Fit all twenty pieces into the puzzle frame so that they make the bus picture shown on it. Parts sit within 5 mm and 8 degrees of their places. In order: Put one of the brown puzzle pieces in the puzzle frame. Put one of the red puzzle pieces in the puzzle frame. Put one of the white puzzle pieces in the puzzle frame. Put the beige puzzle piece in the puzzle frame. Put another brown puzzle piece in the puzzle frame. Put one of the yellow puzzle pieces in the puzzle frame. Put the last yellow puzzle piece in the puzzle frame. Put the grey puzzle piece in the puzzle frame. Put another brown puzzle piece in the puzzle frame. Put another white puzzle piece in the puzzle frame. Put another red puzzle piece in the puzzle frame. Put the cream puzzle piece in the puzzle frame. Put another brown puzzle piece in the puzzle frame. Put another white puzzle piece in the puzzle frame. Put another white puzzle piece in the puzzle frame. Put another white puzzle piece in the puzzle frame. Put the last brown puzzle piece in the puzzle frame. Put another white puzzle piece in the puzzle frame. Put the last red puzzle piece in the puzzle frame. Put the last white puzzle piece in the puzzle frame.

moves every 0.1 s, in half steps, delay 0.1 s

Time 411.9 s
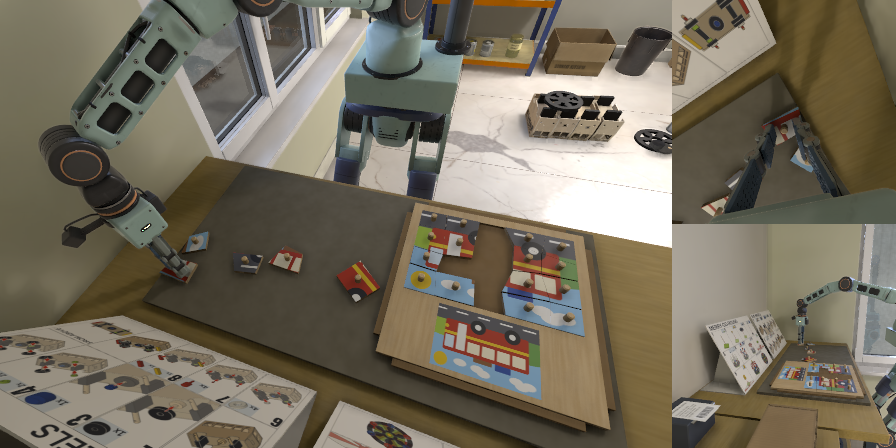C552 R406634332501600499420501560031e465532389

hold
hold
hold
hold
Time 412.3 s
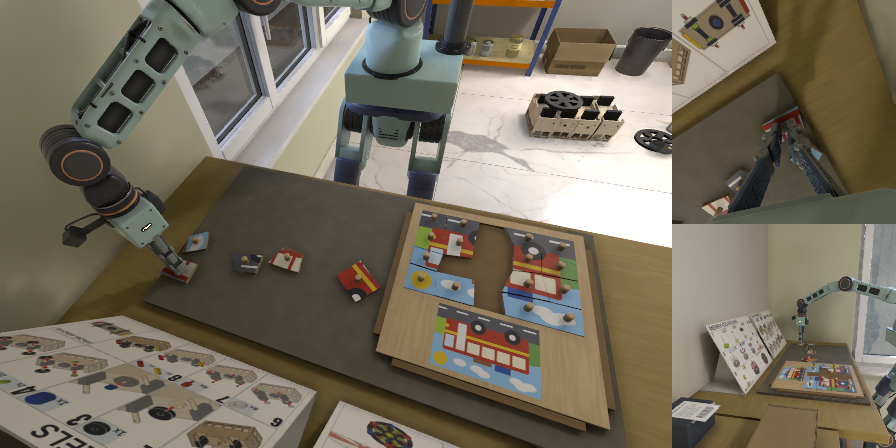C552 R406634332501600499420501560011e465532389

hold
hold
R500488500
R502476499
R511466499
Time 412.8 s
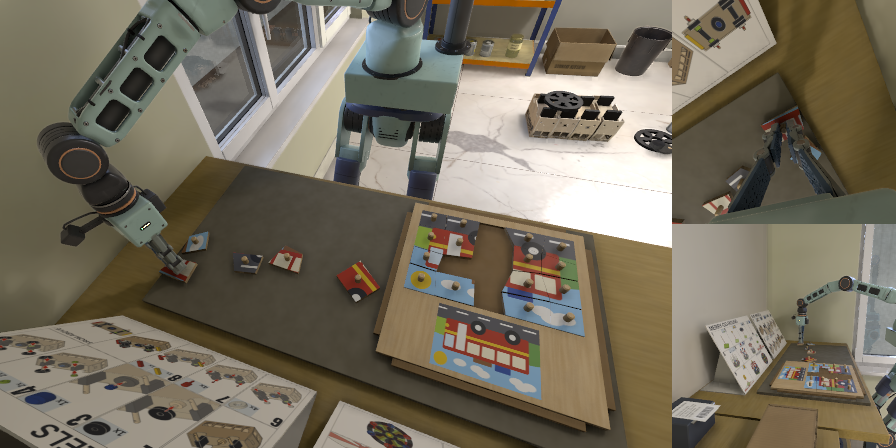C552 R406631332501600499420501560010e466531389

R521462499
R539466497
R555474498
R573480496502498499500
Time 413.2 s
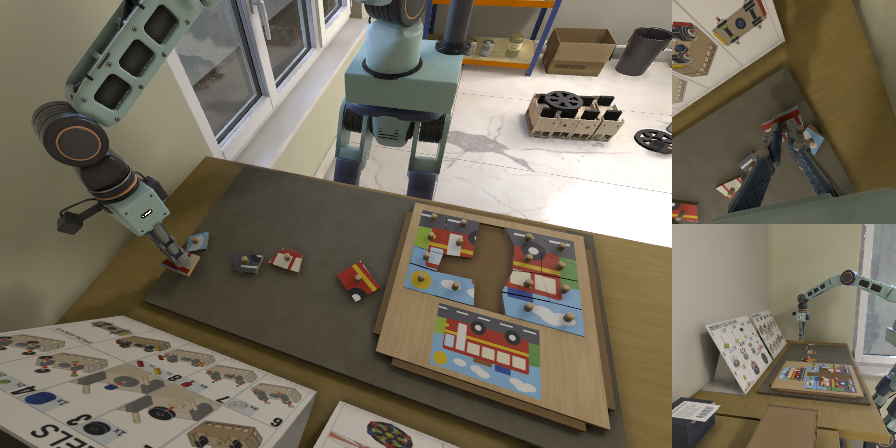C552 R416624332500600499420501559010e471520390

R589486495
R598492495
R602496495
R603498493499498498500
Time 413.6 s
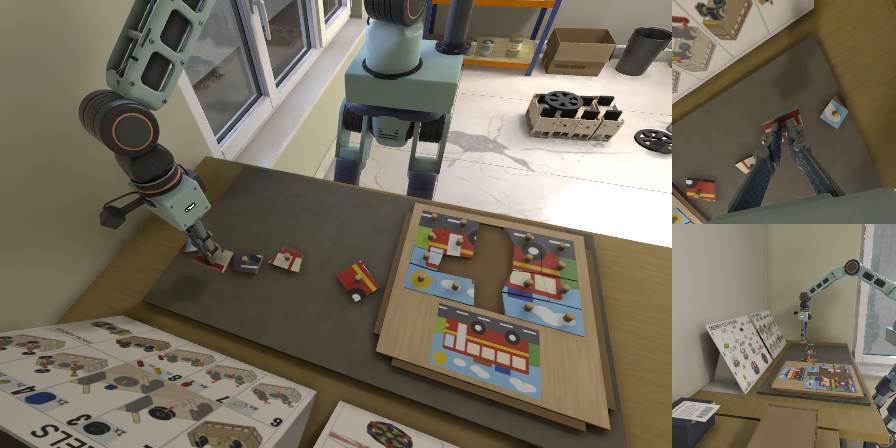C552 R435622331500600499419500559010e482507390

R603500493
R604500494502498499500
R604500494
R603500493
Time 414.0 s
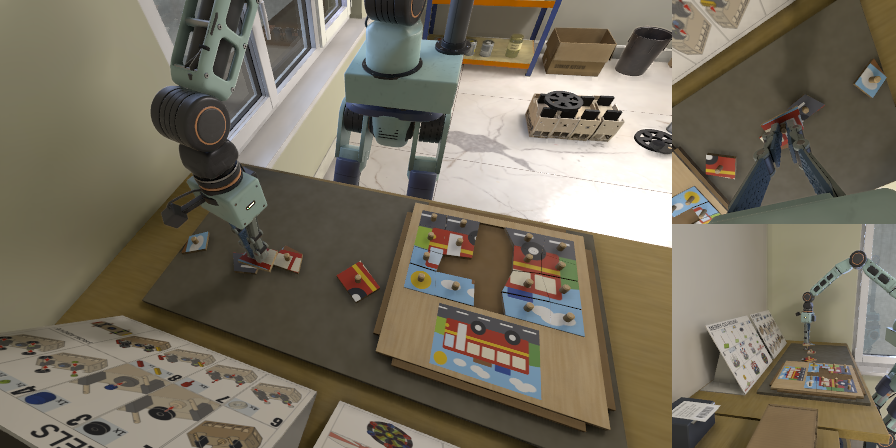C552 R461622329500600499418500558010e493498389

R603498493499498498500
R604498494
R606500494
R604500494502498499500
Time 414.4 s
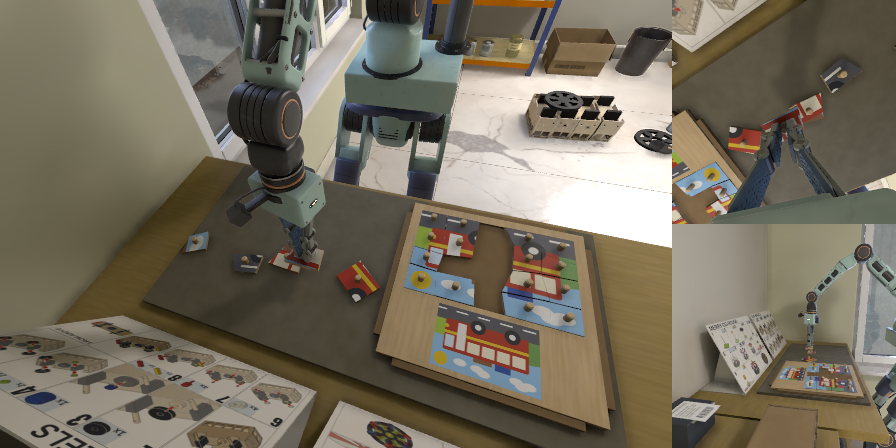C552 R484622328500600499418501557010e505493389

R604500494
R604498494
R606498494
R604500494500498500500
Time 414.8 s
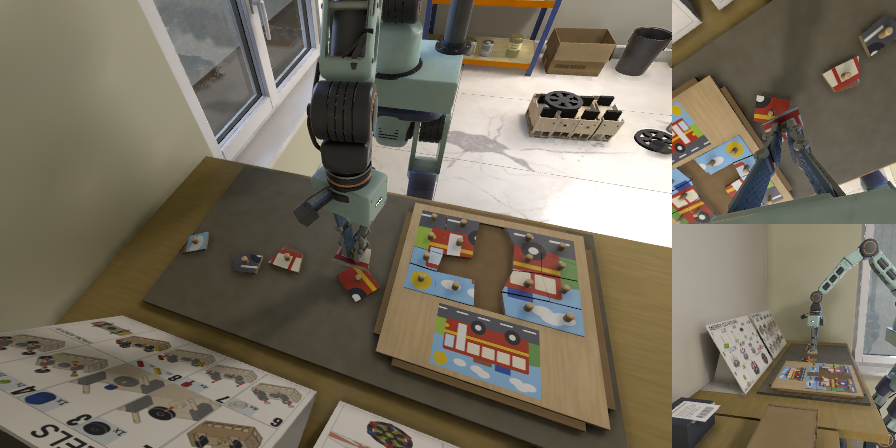C552 R504622326500600499417501556010e516490388

R604500494
R603500493499498498500
R603500493
R599504494
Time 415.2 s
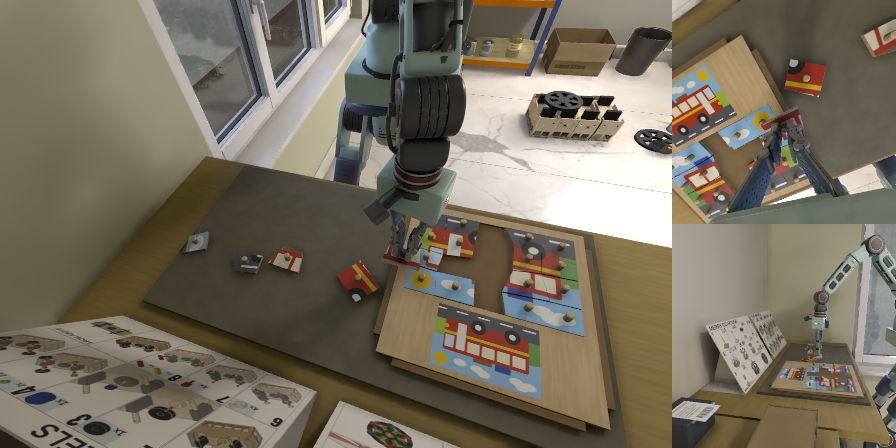C552 R527622325500600499417501555010e527490388

R595508494502498499500
R578514496
R561520497499498498500
R544524499
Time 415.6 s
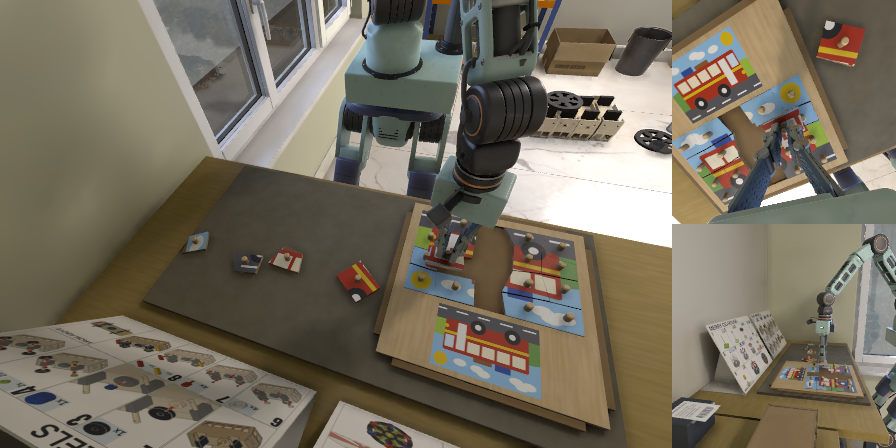C552 R546626324500600499416501554010e535492385

R528524498
R514518498
R504512498
hold
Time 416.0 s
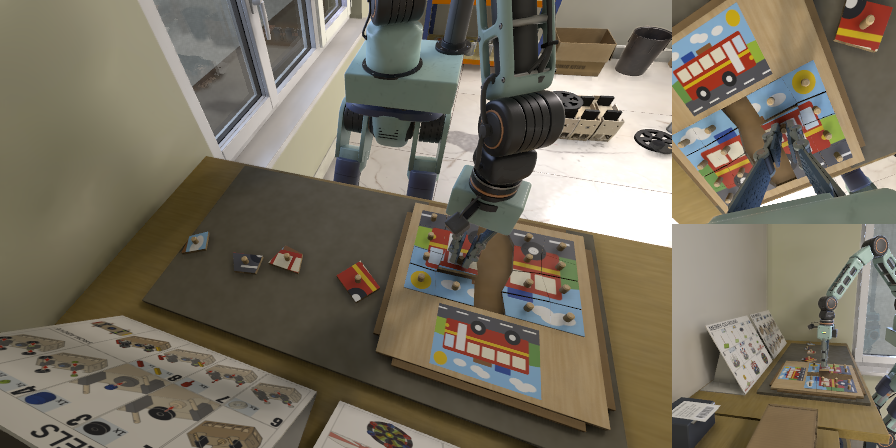C552 R549629324501600499416501554010e538495383

R498502501
hold
R500500500
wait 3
R500502500
R500506500
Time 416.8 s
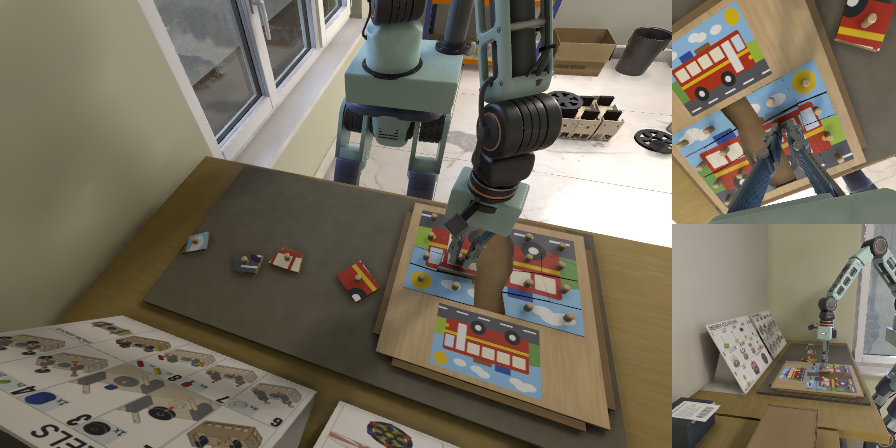C552 R548629324501600499416501554010e537495382

R500510500
R500510500
R500510500
R498508501
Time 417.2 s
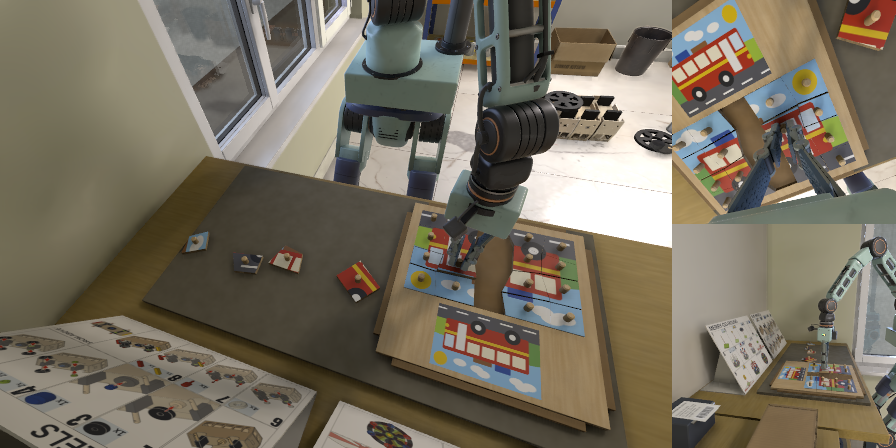C552 R549631324501600499416501554010e538496381

R496506500500500500520
hold
R498500501
hold
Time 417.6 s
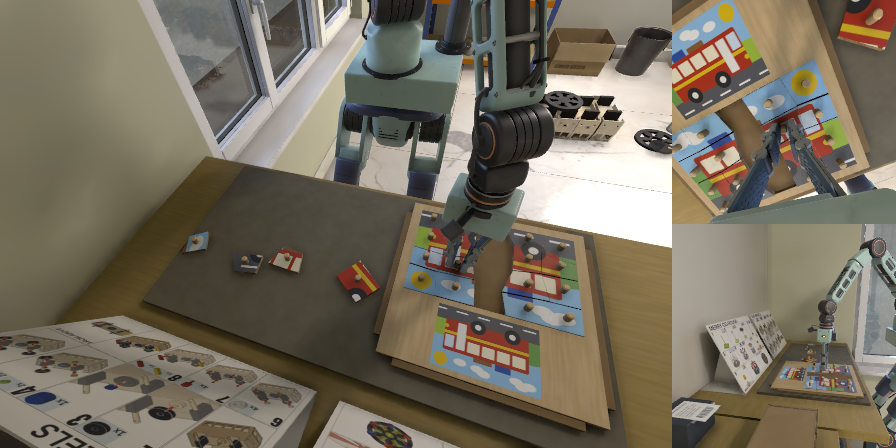C552 R548633324501600499416501554030e537496381

hold
hold
R500490500
R498478501
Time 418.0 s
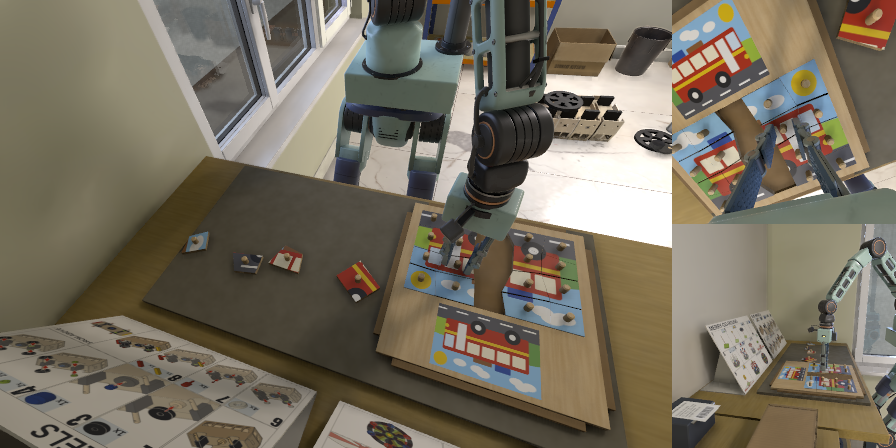C552 R548632324501600499416501554031e537496381

R490470503500502500500
R477466502500506500500e483482519
R461470503500512500500e477482518
R447476505500518500500e476484516
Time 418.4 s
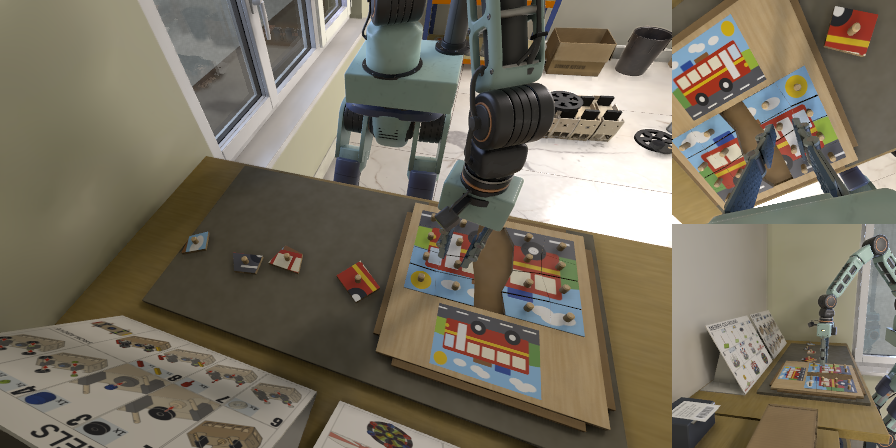C552 R543625324501600499419501558031e534492385

R428484508501518502500
R413488508500518500500
R404494508502520499500
R400498508500520500500
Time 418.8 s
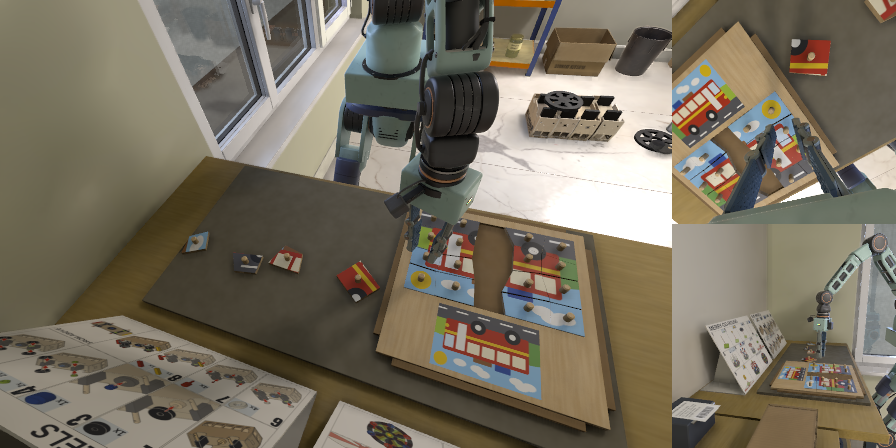C552 R525622326501600499428501570031e527489388

R400502508500518500500
R398500509500518500500
R398500509501518502500
R400502508501518502500
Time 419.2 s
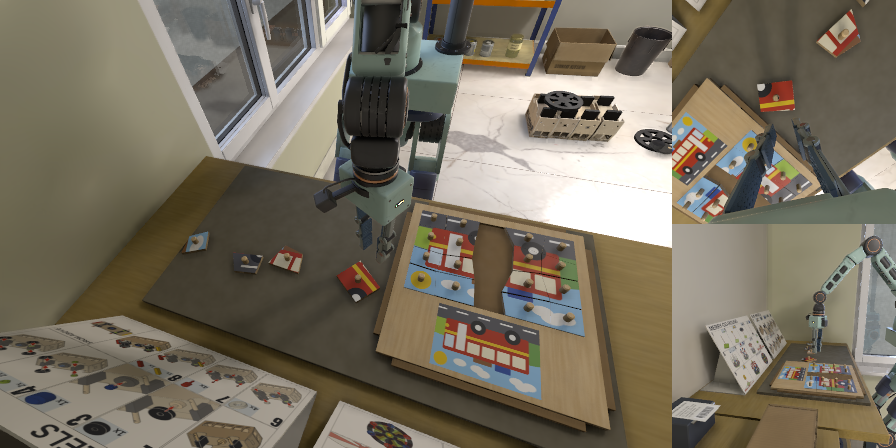C552 R502622328501600499438501579031e517490389

R398502509500520500500
R398500509500520500500
R397500512500518500500
R400500508500518500500
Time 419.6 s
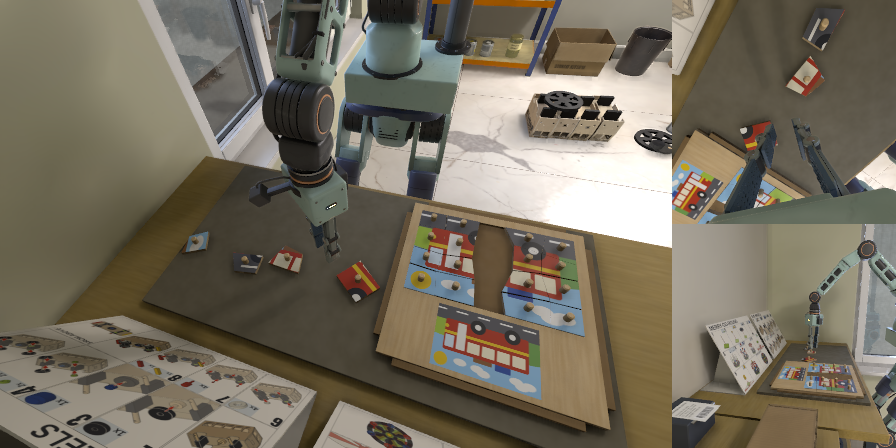C552 R480622331501600499451501587031e507492389

R398502509501520502500
R398502509499518503500
R402500509498518501500
R409500508500520500500
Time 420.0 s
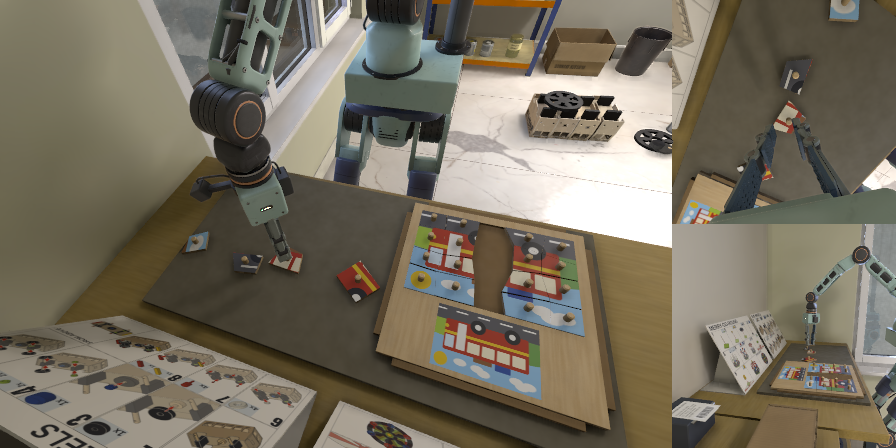C552 R458622333501600499464501593031e498497388

R424506508500520500500
R440510504500518500500
R457512503499514503500
R472514502499508503500
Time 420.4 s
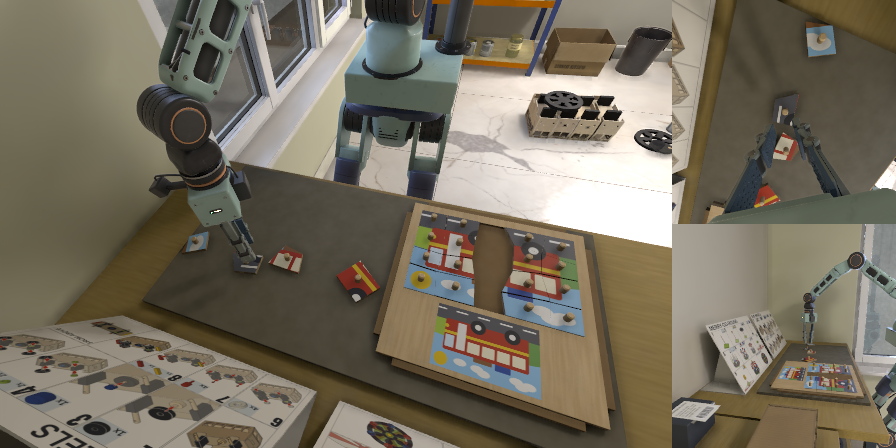C552 R444624334501600499477501597031e491502387

R487510502
R496506500500502500500
hold
hold
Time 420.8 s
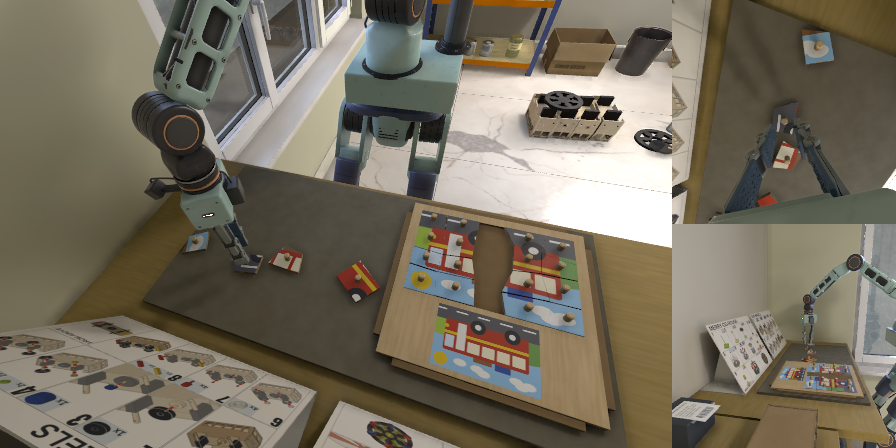C552 R442626334501600499479501598031e490504386

hold
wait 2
R498512501
R496526502
R496532502
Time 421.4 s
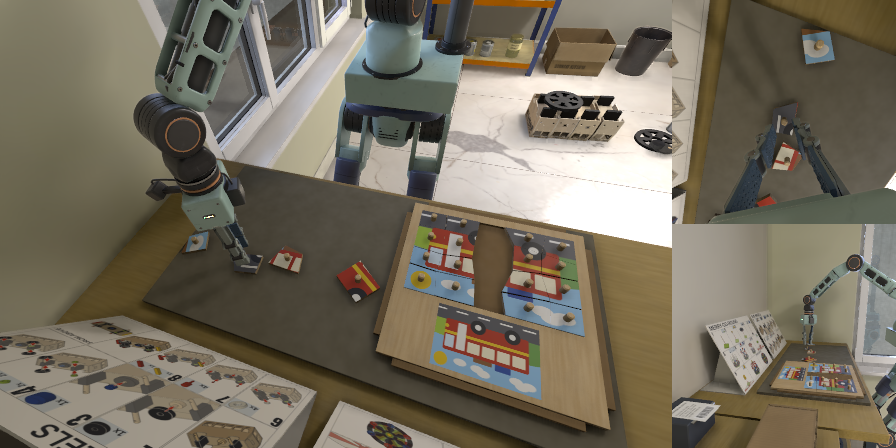C552 R442630334501600499479501598031e489505386

R498530501
R500522500
R500514500
hold
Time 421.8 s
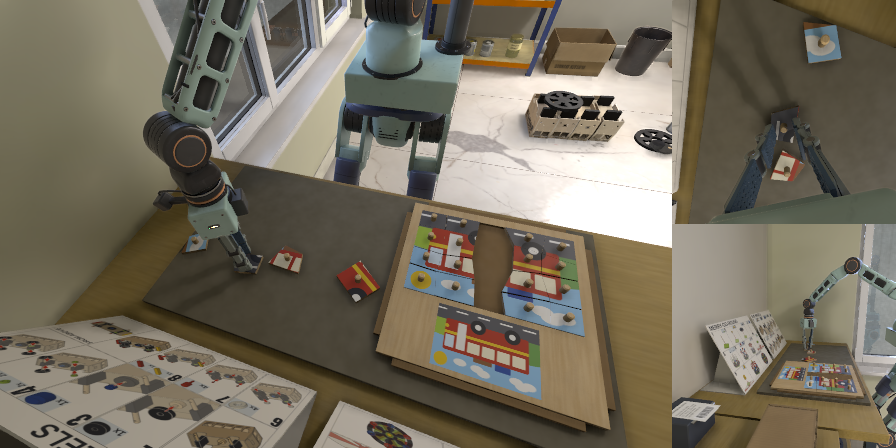C552 R442634334501600499479501598031e488508384

hold
R500500500500500500469
hold
hold
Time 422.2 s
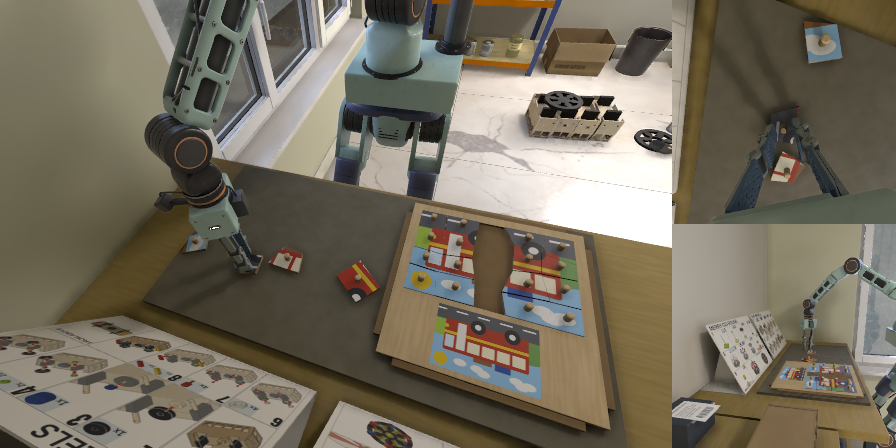C552 R441634334501600499479501598012e488508384

hold
hold
hold
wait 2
R500488500
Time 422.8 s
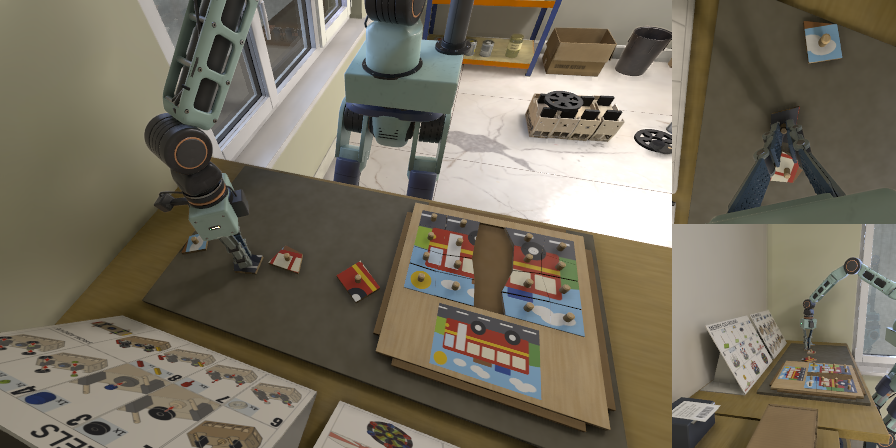C552 R442634334501600499479501598010e488508384

R502474499500498500500
R507466501500492500500
R514464502500486500500
R523466502500476500500
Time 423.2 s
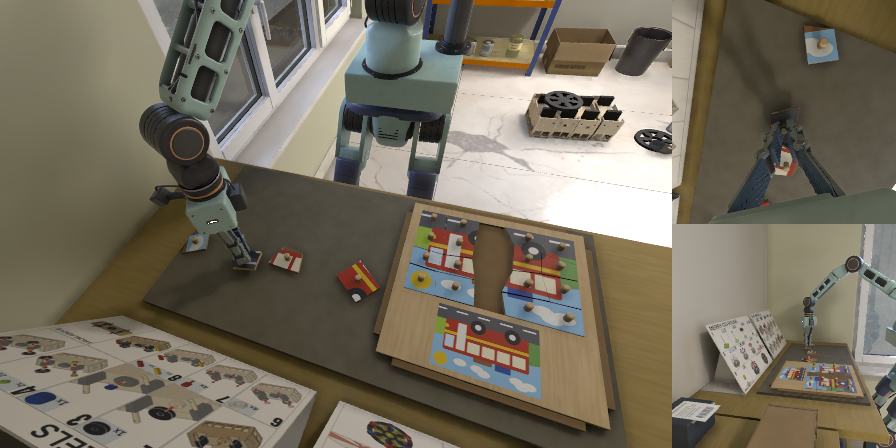C552 R443628335500600499475501597010e490504387

R534474501500466500500
R545480501500462500500
R555486503502462499500
R560494505502462499500
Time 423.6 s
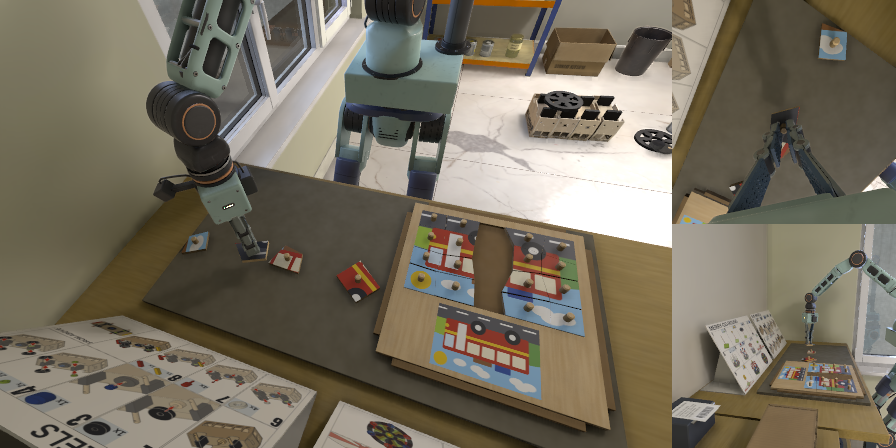C552 R453622335501600499448501585010e494498390

R563498503500460500500
R565498502500462500500
R564500505500462500500
R564500505500462500500
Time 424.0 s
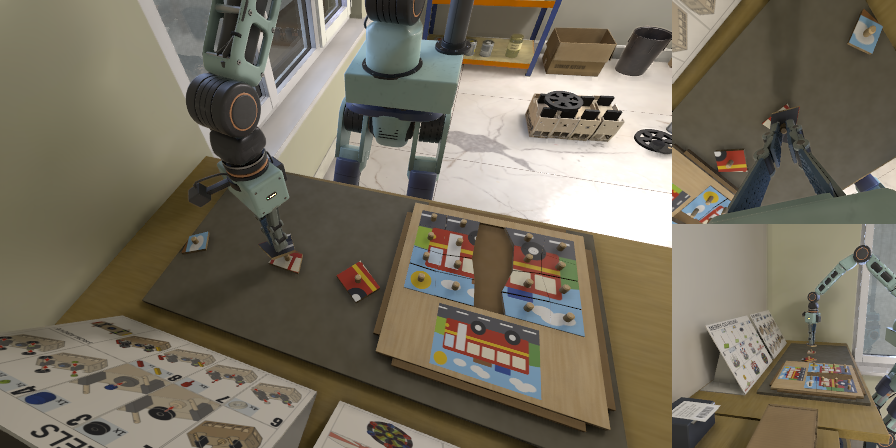C552 R467622336500600499425501566010e499493392

R563500503500462500500
R563500503500462500500
R563500503500462500500
R564500505502462499500
